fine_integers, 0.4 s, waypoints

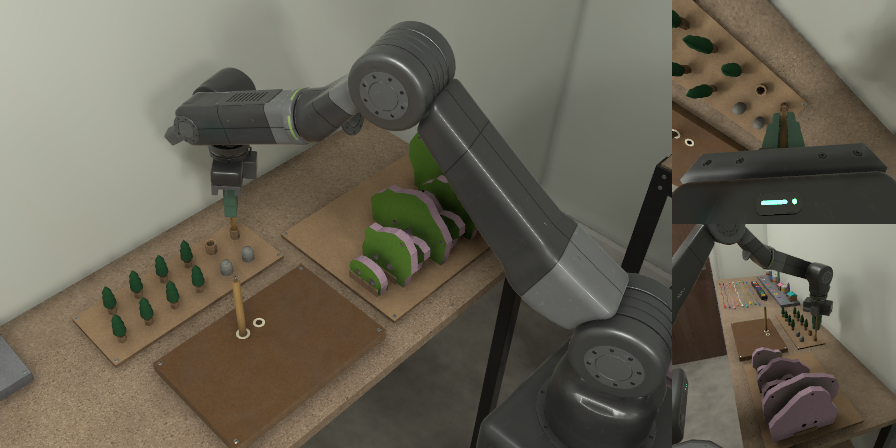R 713 138 72, 4 5 -100, 72 -70 0, 8. Base. Camera -143 697 972, 53 -50 -68, -69 -72 -1
71254,13764,7189,-28679,-12161,-924,811,0,0,0

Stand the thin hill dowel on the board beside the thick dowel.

70531,14455,11189,-28703,-12163,-825,5,12,12,-7
